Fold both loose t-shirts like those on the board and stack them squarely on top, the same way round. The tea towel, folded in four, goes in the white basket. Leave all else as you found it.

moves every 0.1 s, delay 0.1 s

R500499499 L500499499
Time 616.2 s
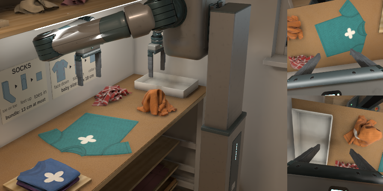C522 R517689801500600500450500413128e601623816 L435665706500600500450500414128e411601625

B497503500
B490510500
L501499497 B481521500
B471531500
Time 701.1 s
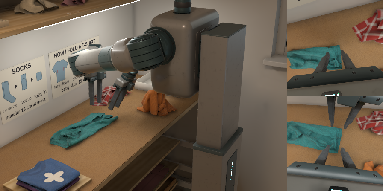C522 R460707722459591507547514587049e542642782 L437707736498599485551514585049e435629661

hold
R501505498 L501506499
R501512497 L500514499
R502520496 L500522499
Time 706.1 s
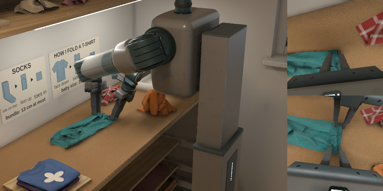C522 R460722721460591509548513587027e542649778 L437723736498599486550513586027e440636662

R498502498500499501495 L499501497499499501496
R498501498
R499501498 L499502497
hold
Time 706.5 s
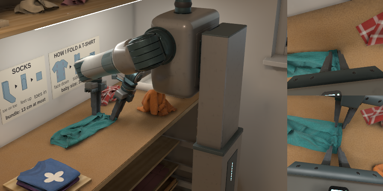C522 R460722721460591509548513587023e542649778 L437723736498599486550513586024e441636662

R499501498499500500496 L499502497500500500496
hold
R499502499
R499502499500500501500
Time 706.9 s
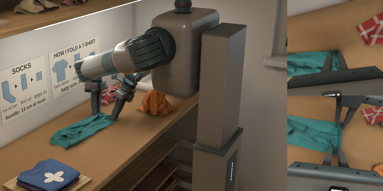C522 R460722721460591508548513587020e542649778 L437723736498599486550513586020e440636662

R499501499500500501496 L499502497499500500495
hold
hold
R499502499
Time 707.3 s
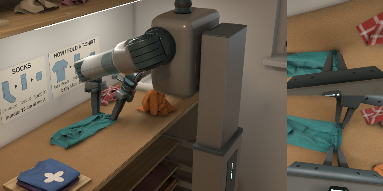C522 R460722721460591509548513587016e542649778 L437723736498599486550513586016e441636662

R499502499500500500495 L500502497500500500495
hold
R499501499500500500494 L500502498500500500493
R499501499499500501494 L500501498500500500494
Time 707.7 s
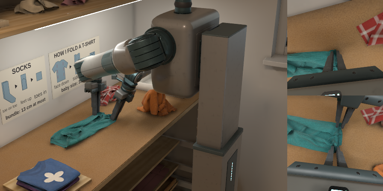C522 R459722721460591509548513587005e542649778 L436723736498599486550514586007e440636662

L501502499500500500500
R500502499
hold
hold
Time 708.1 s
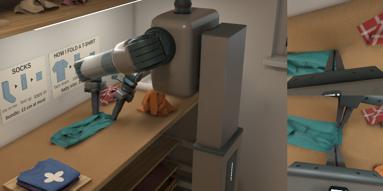C522 R459722721459591508548514587005e543649778 L436722735497599485550514586006e441636662

hold
hold
R500502500
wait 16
R500503500
hold
R500502500
L501503499
hold
L501502499
hold
hold
R500503500
hold
R500502500
hold
hold
hold
hold
hold
hold
hold
hold
hold
hold
hold
hold
R500503500
hold
R500502500
hold
hold
hold
hold
hold
R499496498501500499500 L500495498501500499500
R498489497502500499500 L499488496
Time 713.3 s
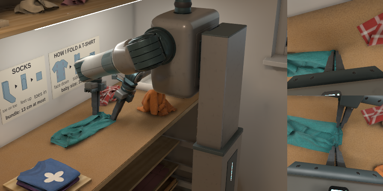C522 R459722721459591508548514587005e543649778 L436722735497599485550514586006e440636662

R496481494503500498500 L498480494502500498500
R496474493 L496474492503500498500
R495470490503501498500 L495470489503500498500
R495470488503501498500 L494469488503500498500
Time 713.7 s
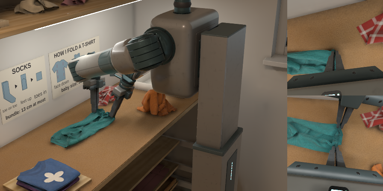C522 R458715719461592510548511587004e537648777 L435715734499599488550511586005e433633657

R493470486504501498500e469492495 L493469487503501498500
R492471485504500498500e466492493 L491471485503501497500
R490472483504501498500e463492490 L490472482504500497500
R490474481504501497500 L489473480504499497500
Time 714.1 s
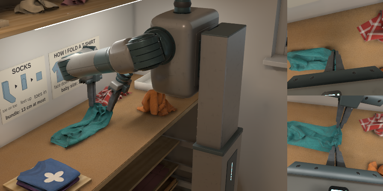C522 R455705715463592515549506587004e526646775 L432705729501600492551506586005e424630650

R488475479504501497500 L488475478504500497500
R488477477504501497500 L487476477504500498500
R487478476504501498500e455489481 L486478476504500498500
R486480475504501498500e452480482 L486480475503500498500
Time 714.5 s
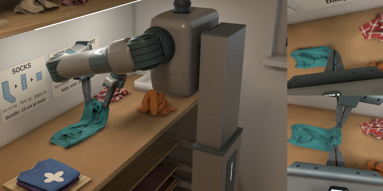C522 R451697707466592519550500587004e512644769 L428697722504600497550500586005e415627639

R486482475504501498500e452473483 L487482475503500497500
R487485476504501498500e455471483 L487485475503500497500
R488488478503501498500e461471485 L488488478
R490491481e467472486 L490491481502500499500
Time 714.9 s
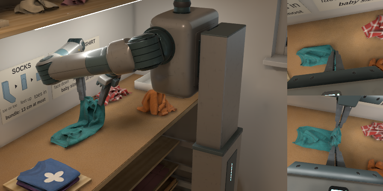C522 R446692700468592524551495586004e496635763 L423692714507600501550496586005e409626629

R494494487501500499500e479480491 L494494487501500499500
hold
hold
hold
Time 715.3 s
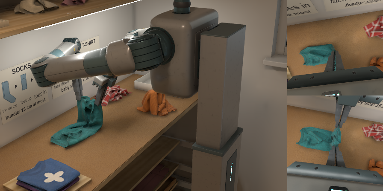C522 R444690696469592525551494586004e491630760 L421690711508600502550494586005e407626625

hold
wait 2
L501500500
hold
hold
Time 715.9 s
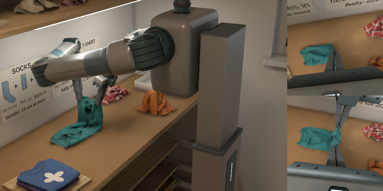C522 R444690697469592524551494586004e491630760 L421691711508600502550494586005e407626625

hold
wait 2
R498499494501500500500e491491495 L497498494501500500500
R494498488502501499500e480481489 L494497488502500499500
R490497482503501499500e471473482 L490497481503500499500
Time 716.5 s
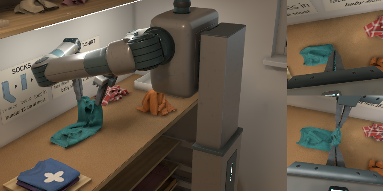C522 R444690696469592525551494586004e488627759 L421691710508600502550494586005e406626623

R488497479503501498500e469472477 L488497478503500498500
R488497476503501498500e469473474 L486497476504499498500
R487497475503501498500e469474470 L486497475504499498500
R486497474504501498500e471482468 L486498474504500498500
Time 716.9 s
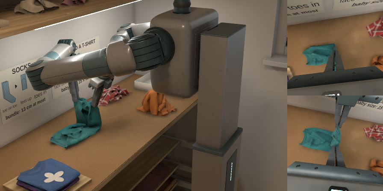C522 R440690689471592528552490585004e477618750 L416690703510599506550490586005e403627613

R485498473504501498500e473488465 L485498472504500498500
R485499472504501497500e474488463 L484499472504500497500
R484500472504501498500e474482460 L484500471504500497500
R484503471504501498500 L484504471504500497500
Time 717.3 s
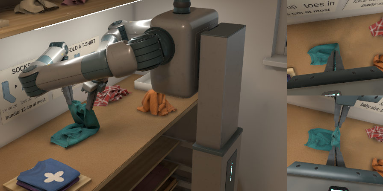C522 R434690680475591533553484584004e468613737 L411690694512599511549484586005e400628600

R484508471504501498500 L484508471505500498500
R484513471504501498500 L484513471505499498500
R484518472504500497500 L484518472504500498500
R485521473504500498500 L485521473504500497500
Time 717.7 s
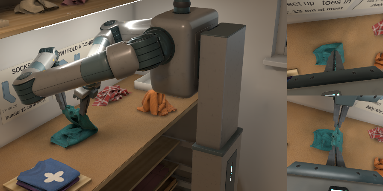C522 R428693670478590538553478582004e462614722 L405693684515597517548478585005e400631586

R486523475504500498500 L486523475504500497500
R488523478504501498500 L488523477505500498500
R489522480504501498500 L489522480505500498500
R491522482504501498500 L491522482505500498500
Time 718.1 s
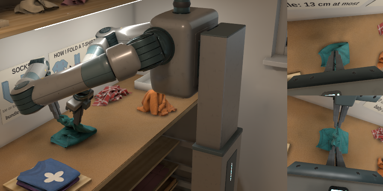C522 R423701661481588543553472580004e459619709 L400701675518596522548472583005e401635576

R492522483504501498500 L492522484504499497500
R493522485504501498500 L493522486504499498500
R494520487504501499500e501519470 L494521488504499498500
R495519490503500499500e502518475 L495519490504500498500
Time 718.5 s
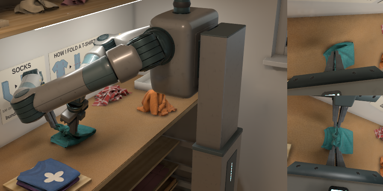C522 R420709656484586548553466578004e458625698 L397709670521594527546466582005e404639569

R497516492503500499500e503516479 L496516492
R498511495 L498510495502500499500
L500505498501500500500
hold
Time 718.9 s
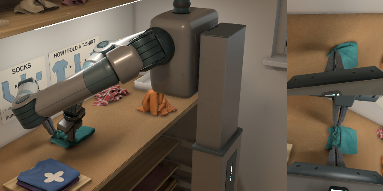C522 R418714653486585551553463576004e459629692 L395714667523593530545462581005e405641566

hold
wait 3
R501498501
L502498501
hold
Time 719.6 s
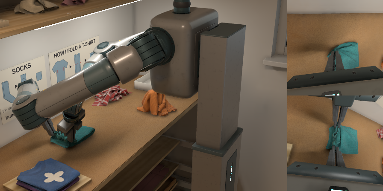C522 R418714653486585551553463576004e459629693 L395714667523592530546462581005e405641566

R502499501
L501499501
hold
hold
hold
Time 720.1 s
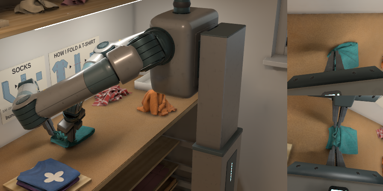C522 R418714653486585551553463576004e459629693 L395714667523593530546462581005e405641567

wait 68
R502499502 L502499502 B500501500
R503499503 L503499503 B500503500
R504499505 L504499505 B500505500
R505499506 L505499506 B500506500
R506499508 L506499508 B500508500
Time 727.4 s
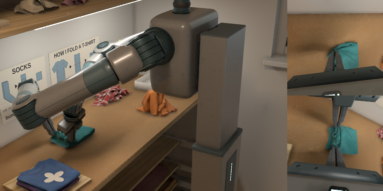C522 R418714653485585551553463576004e459629693 L395714667523593530546462581005e404642566

R507499510 L507498509 B500510500
R508499511 L507498511 B500511500
R508499512 L508499512 B500512500
R509499514 L509499514 B500513500
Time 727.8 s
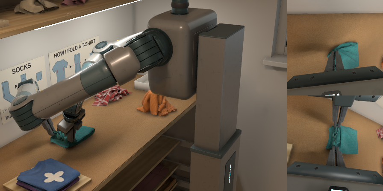C522 R418714653485585551553463576004e457628693 L395714667523593530546462581005e402642565

R510499515 L510499515 B500514500
R510499515 L510499515 B500515500
R511499517 L511499516 B500516500
R511499517 L511499517 B500517500
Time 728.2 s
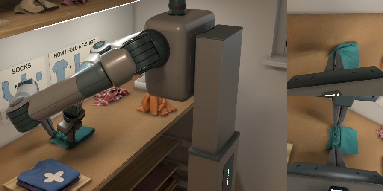C522 R418714653485585551553463577004e454628694 L395714667523593530546462581005e399643564

R512499518 L511499518 B500517500
R512499518 L512498519 B500517500
R512499519 L513498519 B500518500
R512499519 L512499518 B500518500
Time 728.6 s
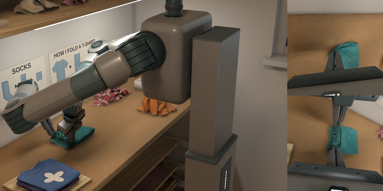C522 R418714653485585551553463576004e452628694 L395714667523592530546462581005e396644563

R512499519 L512499518 B500518500
R512499517 L511500517 B500517500
R512499518 L512499518 B500516500
R511499517 L511499517 B500516500
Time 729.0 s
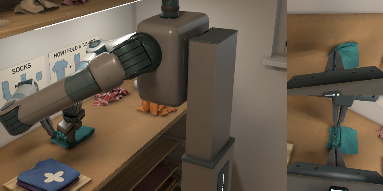C522 R418714653485585551553463577004e450627695 L395714667523593530546462581005e392645563

R511499517 L511499516 B500515500
R510499515 L510499515 B500514499
R509499513 L509499513 B500513500
R509499513 L508498513 B500512500
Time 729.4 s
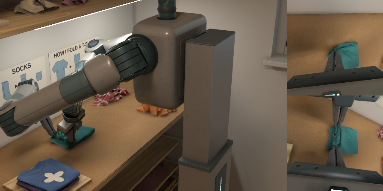C522 R418714653485585551553463576004e449627695 L395714667523593530546462581005e391646563

R508499511 L508498512 B500511500
R507499511 L507499510 B500509500
R506499509 L506499509 B500508500
R505499507 L505499507 B500506500
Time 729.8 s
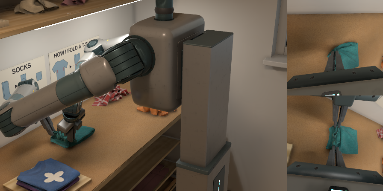C522 R418714653485585551553463576004e448627695 L395714667523593530546462581005e389646563

R504499505 L504499506 B500504500
R503499504 L503499503 B500503500
hold
R502499501
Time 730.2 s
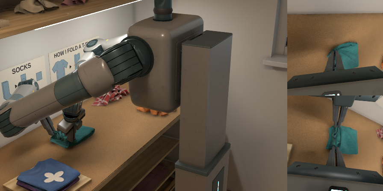C522 R418714653486585551553463576004e448627695 L395714668523593530546462581005e388646563

hold
hold
hold
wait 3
R500500498503501499500 L501500499503500498500
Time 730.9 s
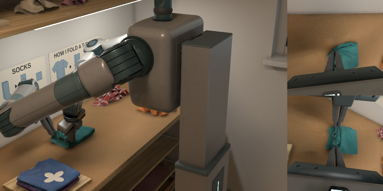C522 R419714653486585551553463576004e448627695 L395714667523593530546462581005e388646563

R498501496506501497500 L500501497506500497500
R497502492509502495500 L498502494509500495500
R496502490511502494500 L497503493511500494500
R497502490511503494500 L497503494511500493500
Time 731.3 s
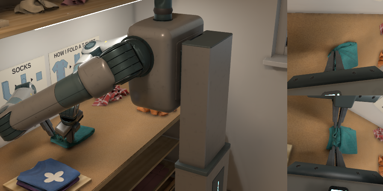C522 R417715651491581558552454572004e445628687 L394715666528588538544453577005e389649557

R497501492510502495500 L498503495510499494500
hold
R500499499503500499500
L502498501501500500500
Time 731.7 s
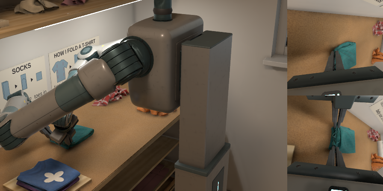C522 R416715649495575566551446566004e444630679 L393716665532583546540444573005e391652551

hold
L501499500
hold
R501499499500500500506 L501499500500500500505
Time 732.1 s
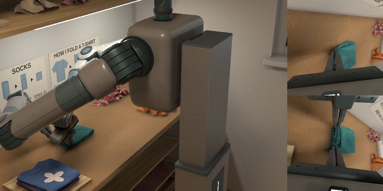C522 R416715649495575566551445566004e443630678 L394716665532583546540444573005e391652551

L501499500
hold
hold
hold
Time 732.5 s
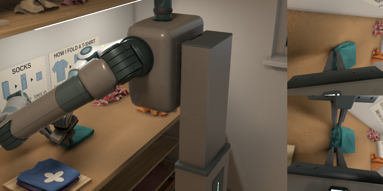C522 R416715649495575566551445566010e443630678 L393716665532583546540444573010e391652551

hold
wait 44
R501499501500500500510 L501499500500500500510
hold
R501499501500500500509 L501499500500500500509
